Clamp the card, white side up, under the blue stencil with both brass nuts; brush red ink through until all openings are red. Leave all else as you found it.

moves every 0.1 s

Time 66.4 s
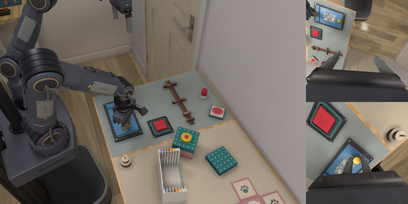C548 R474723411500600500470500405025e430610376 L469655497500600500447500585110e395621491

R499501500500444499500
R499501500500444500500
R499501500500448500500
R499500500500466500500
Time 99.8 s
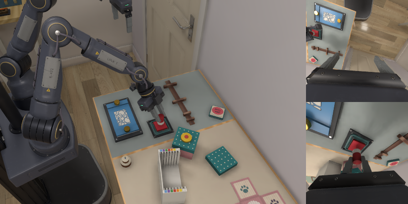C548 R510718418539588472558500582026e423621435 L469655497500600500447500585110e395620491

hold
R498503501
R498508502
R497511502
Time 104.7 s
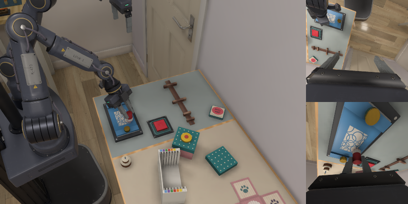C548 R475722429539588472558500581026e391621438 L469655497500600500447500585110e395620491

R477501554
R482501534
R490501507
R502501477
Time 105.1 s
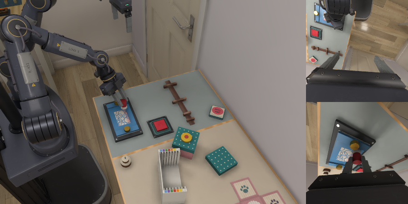C548 R468722443539588472558500582026e384625442 L469655497500600500447500585110e395620491

R513501455
R520501442
R519501444
R509501462
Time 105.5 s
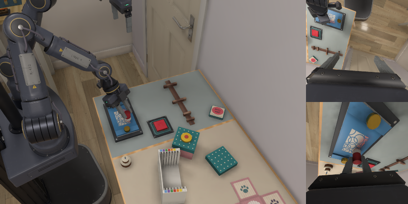C548 R475722424539588473558500582026e393619436 L469655497500600500447500585110e395620491

R497501485
R486501516
R480501541
R477501555
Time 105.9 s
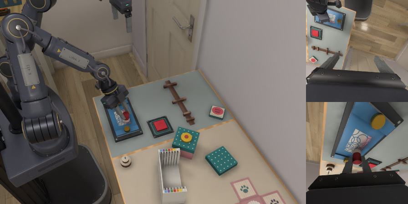C548 R471722428539588472558500581026e388620437 L469655497500600500447500585110e395620491

R478501553
R482501533
R489501508
R502501477
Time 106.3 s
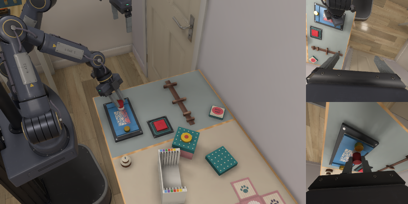C548 R465722442539588472558500582026e381625440 L469655497500600500447500585110e395620491

R514501455
R520501443
R519501444
R509501462
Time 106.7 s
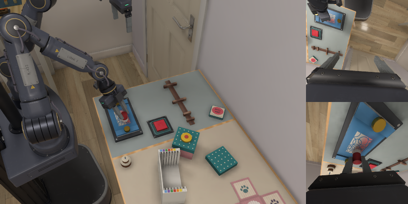C548 R471722423539588473558500582026e390618434 L469655497500600500447500585110e395620491

R497501486
R486501517
R480501540
R478501554
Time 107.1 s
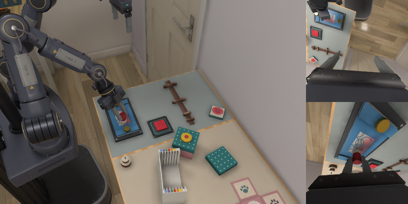C548 R468722427539588472558500582026e385620436 L469655497500600500447500585110e395620491

R478501552
R482501534
R489501509
R502501478
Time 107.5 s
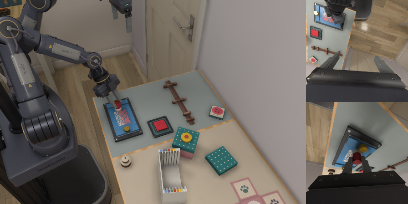C548 R462722441539588472558500582026e378625439 L469655497500600500447500585110e395620491

R513501455
R520501442
R519501444
R509501461
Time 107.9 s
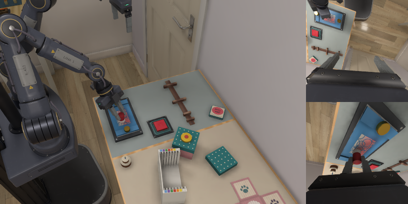C548 R468722421539588473558500582026e387618433 L469655497500600500447500585110e395620491

R497501485
R487501516
R480501541
R477501555
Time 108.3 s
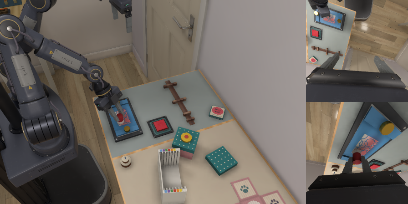C548 R465722425539588472558500581026e382620434 L469655497500600500447500585110e395620491

R478501553
R483501533
R489501508
R501501478
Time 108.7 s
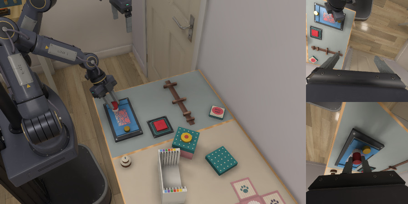C548 R459722439539588472558500582026e375624437 L469655497500600500447500585110e395620491

R513501455
R520501443
R519501445
R509501462
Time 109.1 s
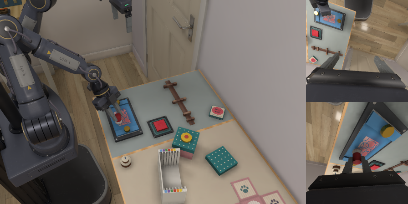C548 R465722420539588473558500582026e384618432 L469655497500600500447500585110e395620491

R497501486
R486501516
R480501541
R478501554
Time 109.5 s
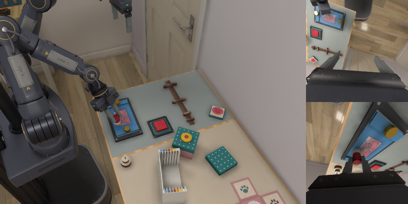C548 R461722424539588472558500581026e379620433 L469655497500600500447500585110e395620491

R479501552
R486501533
R493501515
hold
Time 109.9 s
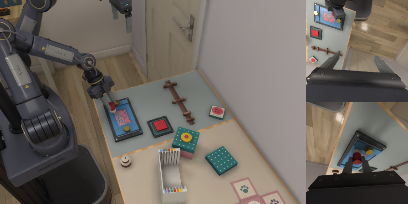C548 R456722439539588472558500581026e373625436 L469655497500600500447500585110e395620491

hold
R499495499
R500489499
R507480497
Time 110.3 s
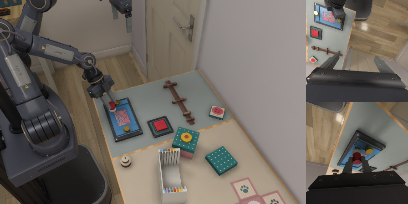C548 R456720439539588472558500582026e372624434 L469655497500600500447500584110e395620491

R516476493
R532481488
R544491484
R551497482
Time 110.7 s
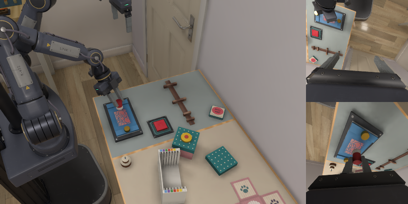C548 R468713435538588472558501581026e381620434 L469655497500600500447500585110e395620491

R551498481
R550499481
R550499481
R550500482
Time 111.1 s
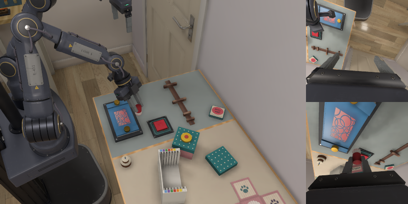C548 R489713427538588472558501581026e401618436 L469655497500600500447500585110e395620491

R548500483
R544502484
R536505486
R522509491
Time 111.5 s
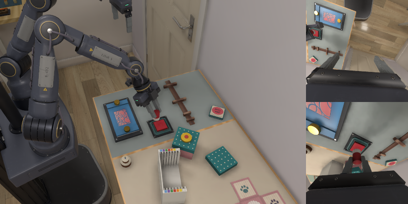C548 R507714420538588472558501581026e419620435 L469655497500600500447500585110e395620491

R508511497
R500507500
hold
R498500500
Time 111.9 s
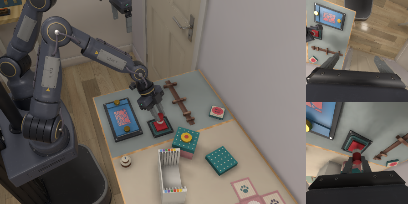C548 R509717419539588472558500582026e422621436 L469655497500600500447500585110e395620491

hold
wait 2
R499503499
R499508499
R499511498
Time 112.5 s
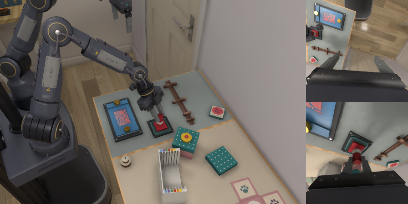C548 R509719419539588472558500582026e423622436 L469655497500600500447500585110e395620491

R499510499
R498505502
R496501505
R494501502
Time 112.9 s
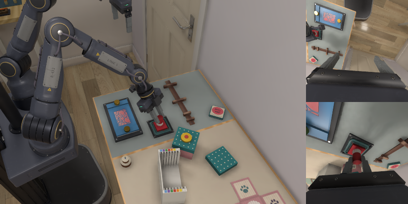C548 R509721420539588472558500581026e423623438 L469655497500600500447500585110e395620491

R494501496
R498501491
R503501490
R507501494
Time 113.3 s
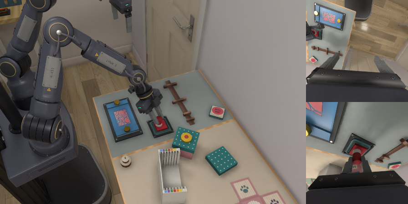C548 R509721418539588472558500582026e423622437 L469655497500600500447500584110e395620491

R508501500500500500500
R505501506
R501501509
R495501508
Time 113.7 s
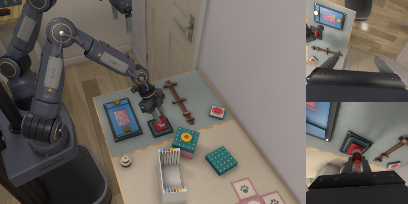C548 R511721419539588472558500582026e425623437 L469655497500600500447500585110e395620491

R490501504
R489501498
R491501493
R498501490
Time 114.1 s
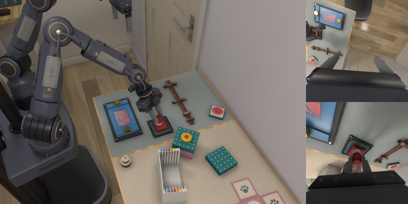C548 R508721420539588472558500582026e422623437 L469655497500600500447500585110e395620491

R502501489
R503501493
R501501497
hold
hold
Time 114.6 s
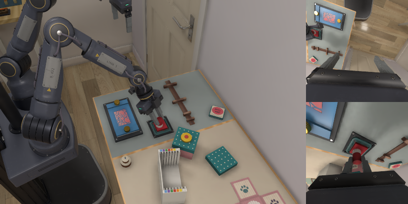C548 R509721417539588472558500582026e424622436 L469655497500600500447500584110e395620491

hold
Re506496491
Re509493485
Re510492483
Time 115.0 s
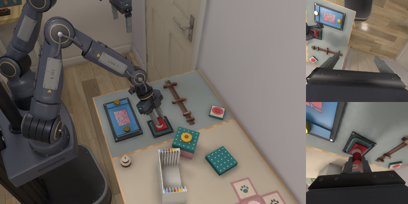C548 R509721417539588472558500582026e425620433 L469655497500600500447500585110e395620491

R499499499e508493483
R499493499e504492484
R497483500
R492471502
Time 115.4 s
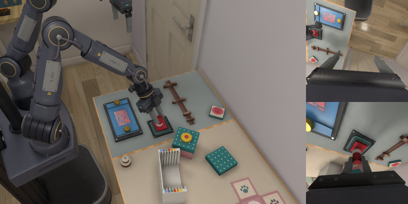C548 R508717417539588472558500582026e426617427 L469655497500600500447500585110e395620491

R481468507
R464476514
R451488520
R446495521
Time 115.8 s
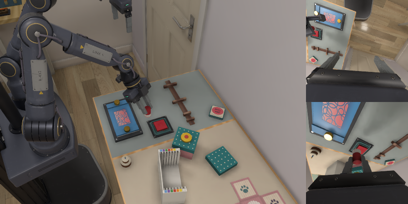C548 R493709424539588472558500582026e411612423 L469655497500600500447500585110e395620491

R445498521
R446499521
R445501521
R445502521
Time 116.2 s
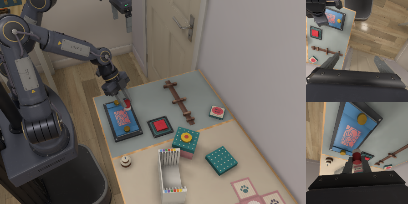C548 R472709432540588472558500582026e393611422 L469655497500600500447500585110e395620491

R449506520
R457514517
R470519511
R485520506
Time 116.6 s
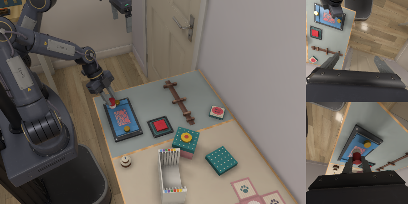C548 R456715439540587472558500582026e381614423 L469655497500600500447500585110e395620491

R495515501
R499508499
hold
hold
R500499500
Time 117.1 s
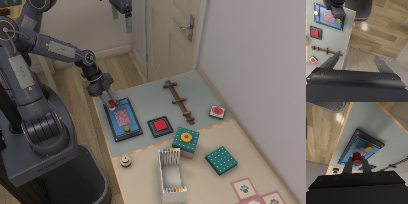C548 R456718439539588472558500582026e381615426 L469655497500600500447500585110e395620491

R500501500
R500504500
R499508499
R500509499
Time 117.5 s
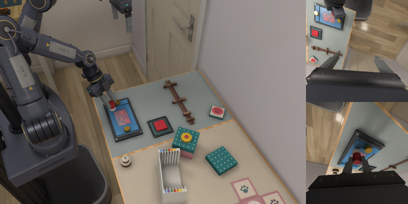C548 R456720439539588472558500582026e381616428 L469655497500600500447500585110e395620491

R503508491
R510504471
R517501452
R521501443
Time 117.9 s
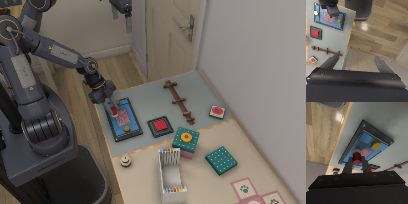C548 R460722429539588472558500582026e385614426 L469655497500600500447500585110e395620491

R519501451
R514501471500501500500
R505501499
R493501528
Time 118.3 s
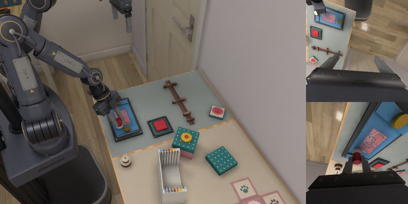C548 R465722417539588472558500581026e391612424 L469655497500600500447500585110e395620491

R483501548
R478501556
R481501550
R492501530
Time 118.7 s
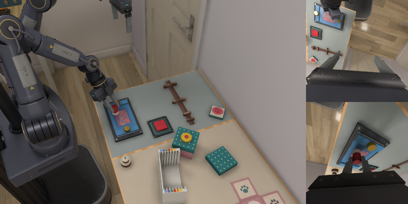C548 R459722437539587471558500581026e384617430 L469655497500600500447500585110e395620491

R504501504
R514501474e517492492
R519501452
R521501443
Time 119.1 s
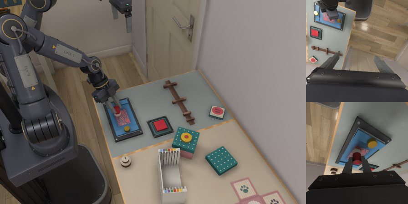C548 R463722430539588472558500581026e388615428 L469655497500600500447500584110e395620491

R519501450
R514501472
R505501498
R493501528
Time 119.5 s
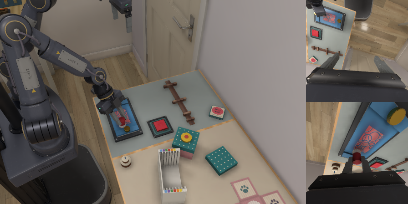C548 R469722418539588472558500581026e394612425 L469655497500600500447500584110e395620491

R483501549
R478501556
R481501549
R492501530
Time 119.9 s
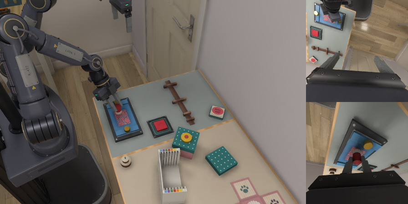C548 R462722438539587471558500581026e387617431 L469655497500600500447500585110e395620491

R504501504
R514501474
R519501452
R521501442
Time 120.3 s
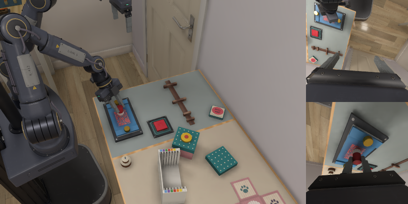C548 R466722431539588472558500581026e391615430 L469655497500600500447500585110e395620491

R519501450
R514501472
R505501500
R493501528
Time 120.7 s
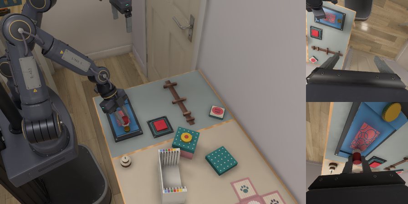C548 R472722420539588472558500581026e396613426 L469655497500600500447500584110e395620491

R483501548
R478501556
R481501550e487510514
R492501530
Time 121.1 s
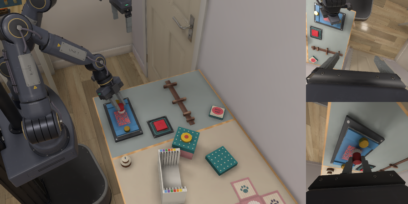C548 R465722439539587471558500581026e389618433 L469655497500600500447500585110e395620491

R504501504
R514501474
R519501453
R520501443
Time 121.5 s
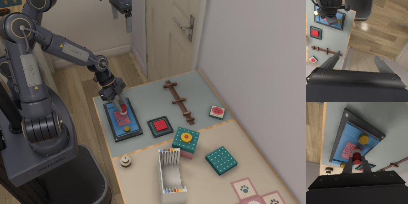C548 R470722433539588472558500581026e394616431 L469655497500600500447500585110e395620491

R518501450
R514501472
R506501499
R493501528
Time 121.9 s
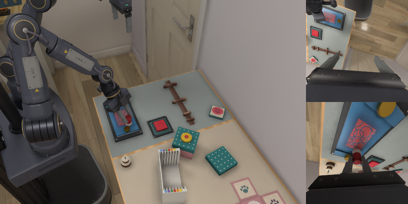C548 R475722421539588472558500581026e399613427 L469655497500600500447500584110e395620491

R483501548
R478501556
R481501549
R492501531
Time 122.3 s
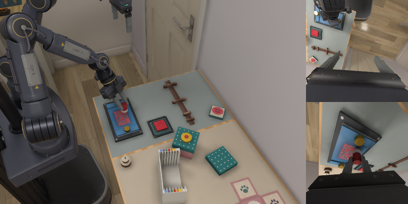C548 R469722440539587472558500581026e392618434 L469655497500600500447500585110e395620491

R504501505
R514501474
R519501452
R521501441
